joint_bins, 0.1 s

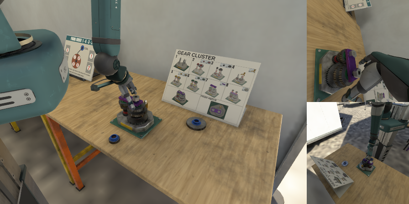R joints -41 60 134 -56 -32, 360 252 153, 33 -14 -93, 41 91 0, 72, tips 15 -12 123, 15 105 124, 6 44 74. Torso joints 903. Base. Camera 174 -351 529, 35 77 -53, 90 -43 -2

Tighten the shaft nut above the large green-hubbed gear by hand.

129 127 128 133 138 192 128 128 128 128 128 128 128 128 128 128 128 128 128
